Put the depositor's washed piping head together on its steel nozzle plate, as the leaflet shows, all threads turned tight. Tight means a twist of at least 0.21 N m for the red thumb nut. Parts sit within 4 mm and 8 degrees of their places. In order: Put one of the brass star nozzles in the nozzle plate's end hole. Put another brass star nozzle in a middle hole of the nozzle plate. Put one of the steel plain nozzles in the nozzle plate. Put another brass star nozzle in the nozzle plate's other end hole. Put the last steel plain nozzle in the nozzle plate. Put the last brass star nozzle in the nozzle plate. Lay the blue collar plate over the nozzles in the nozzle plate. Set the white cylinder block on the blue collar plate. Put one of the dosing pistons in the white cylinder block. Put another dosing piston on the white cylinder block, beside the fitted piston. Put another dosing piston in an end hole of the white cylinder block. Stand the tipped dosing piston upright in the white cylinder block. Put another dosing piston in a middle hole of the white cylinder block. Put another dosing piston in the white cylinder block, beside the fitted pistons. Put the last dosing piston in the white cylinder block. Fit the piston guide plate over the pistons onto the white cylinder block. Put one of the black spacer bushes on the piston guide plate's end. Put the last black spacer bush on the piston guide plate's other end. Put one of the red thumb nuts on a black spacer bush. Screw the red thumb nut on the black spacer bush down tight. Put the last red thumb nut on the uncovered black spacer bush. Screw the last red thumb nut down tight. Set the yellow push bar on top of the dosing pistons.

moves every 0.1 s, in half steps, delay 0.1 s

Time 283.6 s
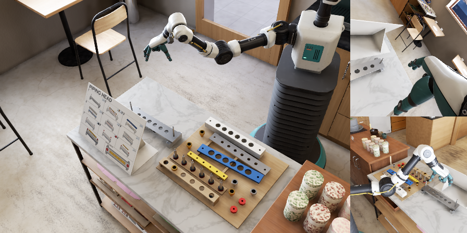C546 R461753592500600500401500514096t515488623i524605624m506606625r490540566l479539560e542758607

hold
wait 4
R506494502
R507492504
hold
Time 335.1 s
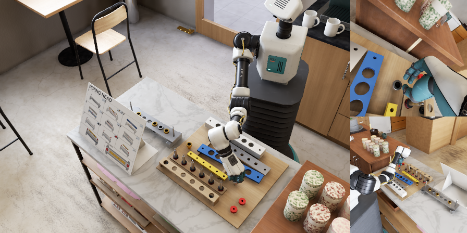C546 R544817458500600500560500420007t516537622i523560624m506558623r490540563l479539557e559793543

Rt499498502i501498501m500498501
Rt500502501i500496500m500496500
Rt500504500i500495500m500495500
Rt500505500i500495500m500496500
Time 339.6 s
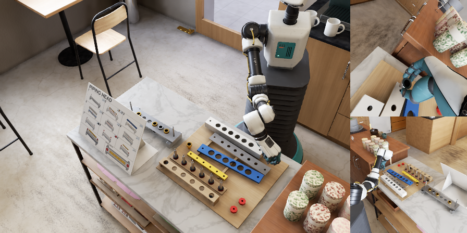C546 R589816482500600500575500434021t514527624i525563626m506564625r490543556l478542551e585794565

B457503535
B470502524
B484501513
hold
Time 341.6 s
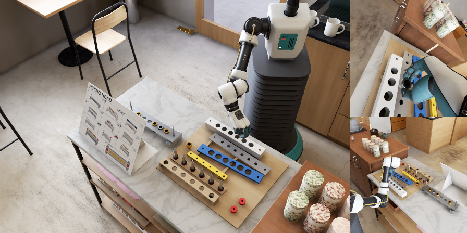C546 R555809515500600500553500415021t514527624i525563626m506564625r490543556l478542551e561807594

R395492543500522500500
R394494545500524500500
R394496545500524500500
R394494545500522500500
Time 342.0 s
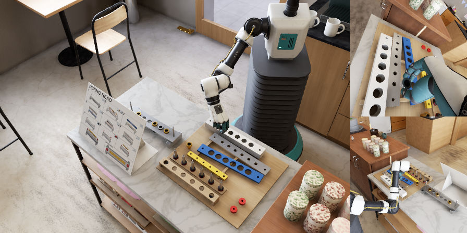C546 R532809524500600500538500408021t514527624i525563626m506564625r490543556l478542551e540805607

R394494545500522500500
R395496543500522500500
R394496545498524501500
R394496545498524501500
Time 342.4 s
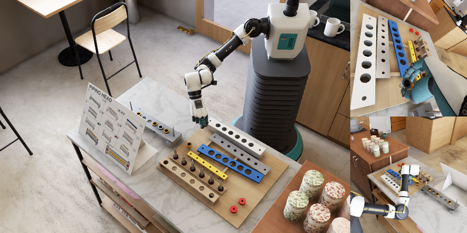C546 R509808533500600500523500403021t514527624i525563626m506564625r490543556l478542551e522796623

R394498545500524500500
R394498545500522500500
R395498543500522500500
R395498543500522503500
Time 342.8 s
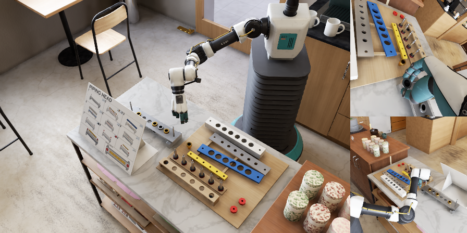C546 R487809542500600500506500400021t514527624i525563626m506564625r490543556l478542551e512783637

R395500543500522503500
R397502545500522500500
R395500543500524500500
R395500543500524503500t502516496i498490497m501495498
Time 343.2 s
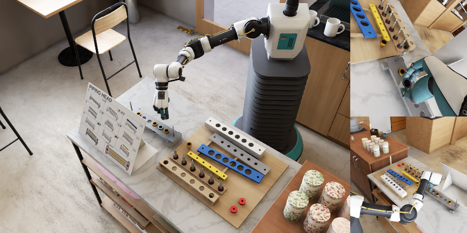C546 R464810551501600500490500401021t514527624i525563626m506564625r490543556l478542551e508775641

R400502542500522503500
R403504543501520502500
R423514533500516500500
R447522524500512500500
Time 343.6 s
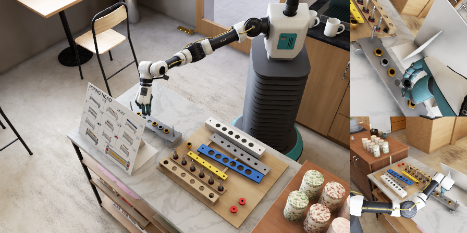C546 R441811559500600500474500403021t514527624i525563626m507564625r490543556l478542551e509775633

R475516513501508502500
hold
R505496503
hold
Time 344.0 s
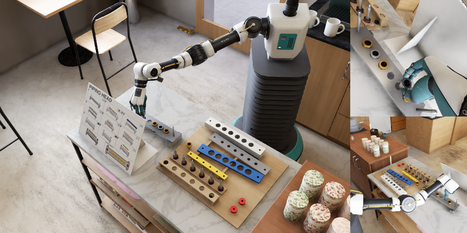C546 R436814561500600500469500405021t514527624i525563626m507564625r490543556l478542551e511772624

hold
hold
R507510502
R506526500497498500500
R507536502
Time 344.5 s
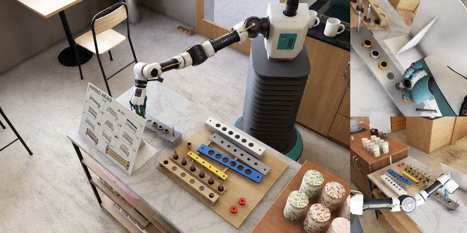C546 R436815561500600500469500405021t514527624i525563626m507564625r490543556l478542551e511773623

R507534502t502512497i498493498m499496499
R507524505t501504499i499497499m500499499
R507510502t500499500i500501500m500501500
R508500504t500497500i500503500m501503500
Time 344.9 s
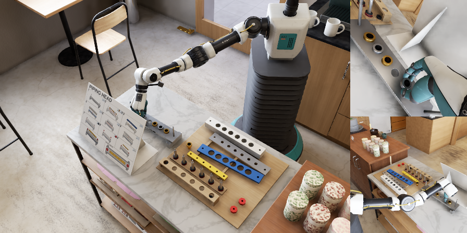C546 R436823561501600499470499405022t514527624i524564626m506564625r490543556l478542551e512774621

Rt500495500i500505500m500505500
Rt501491500i500511499m500509500r500498504l500498504
Rt501491500i499511499l500499503
Rt501491500m500504500r500498507l501498506
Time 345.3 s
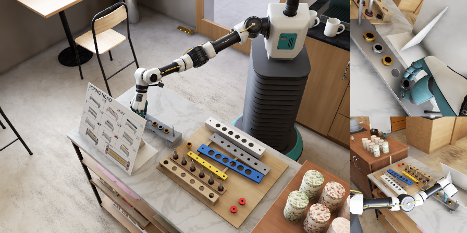C546 R436823561500600499470499405030t514524624i524569626m507570625r490543556l478541552e512774621

R508496504t501490500m500503500r500499504l501500503
R517476496500504500500r500500504l500500503
R531454484500506500500t500493500r500500502l500500502
R554446468500508500500t500502500i500499500r500500502
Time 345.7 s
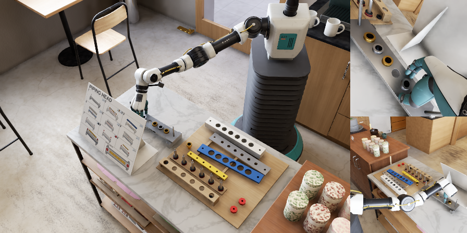C546 R436822560500600499469499405047t516513624i524577625m507575625r490541563l479540557e512775623

R572456452500512500500t499505500r500500502
R585464442500514500500l500500501
R588466437499514498500r500499501
R588466434499514498500t500502500
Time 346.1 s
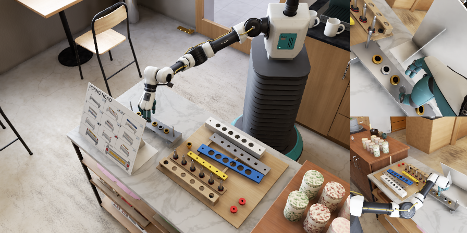C546 R449814551500600500462500407045t515515624i523576625m507576625r490541565l478540559e512781631

R588468434500514500500
R588470434500516500500
R588476434500516500500
R590496433502514499500
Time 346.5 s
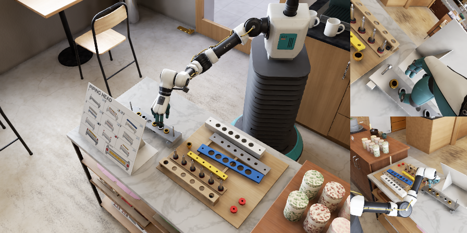C546 R467808537500600499452499412043t515517624i523576625m507576625r490540566l478540559e518788622

R585520436502514499500
R583536438500514500500
R582542439500514500500
R568544451501512502500
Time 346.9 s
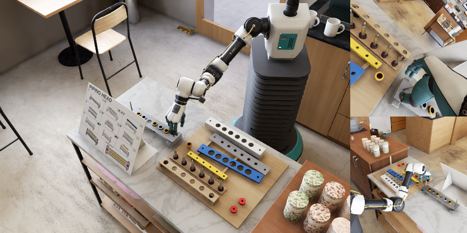C546 R485811523501600500443500418043t515517624i523576625m507576625r490540566l478540559e532797607

R549542464501508502500
R527530482
R512512495
hold
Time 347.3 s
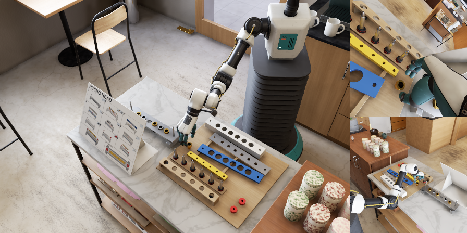C546 R495820514500600500438500421043t515517624i524576625m507576625r490540566l478540559e543801600

hold
hold
hold
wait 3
R501512502
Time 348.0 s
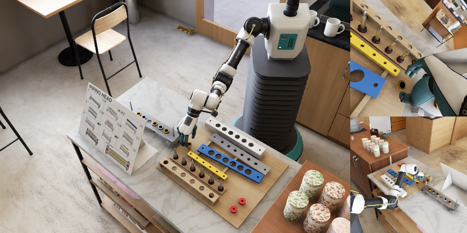C546 R496820514500600500438500421043t515517624i524576625m507576625r490540566l478540559e544802600

R498530501498500501500t500504500i500496500m499495500
R500534503
R501522502t500504500
Rt500504500i500497500m500496500
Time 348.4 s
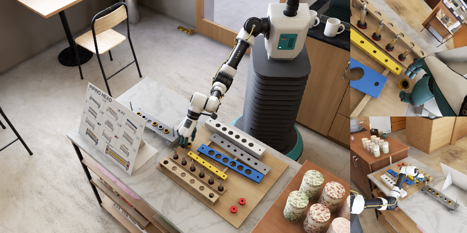C546 R495825514500600500438500421038t515520624i523573625m506572625r490540566l478540559e544804601

R503500503i500497500m500496500
Rt500503500m500496500
Rt500503500i500497500m500496500
Rt500503500m500496500
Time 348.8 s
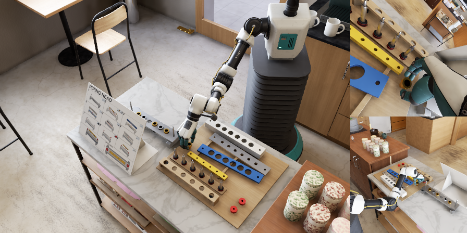C546 R495827514500600500438500421030t515523624i523570625m506568625r490540566l478540559e544804602

R503494500t500504500i500497500m500496500
R503488500i500497500m500496500
R501480502t500499500i500497501m500501500
R501468502i500497501
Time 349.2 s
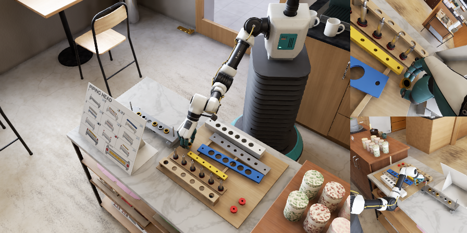C546 R495827514500600500438500421024t515526624i523567625m506565626r490540566l478540559e544804602

R503460503i500496500
R503452503i500494500
R503452503i500494500
R501466502i500495500
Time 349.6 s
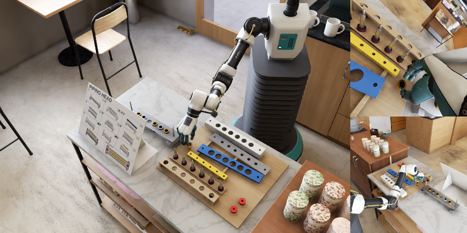C546 R495820514500600500438500421024t515525624i524562625m506566625r490540566l478540559e543802600

Ri500494500
Ri500494500
Ri500494500
Rt500503500i500498499m500498500
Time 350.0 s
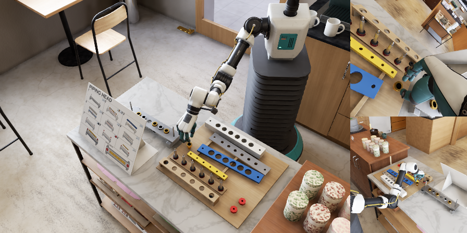C546 R495816514500600500438500421021t515525624i524555626m506566625r490540566l478540559e543800599

Rt500509498i499497498m500495498r500500499l501500499
Rt500506500i500498500m500495500r500500501l501499501
Rt500504500m500496500
Rt500502501m500497501
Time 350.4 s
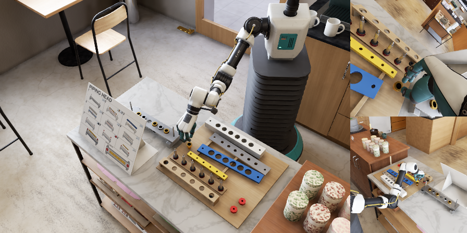C546 R495816514500600500438500421010t515531623i523551625m506562624r490540565l479539559e543800599

Rt500503500m500496500
Rt500504500m500495500
Rt500505500m500495500
Rm500495500
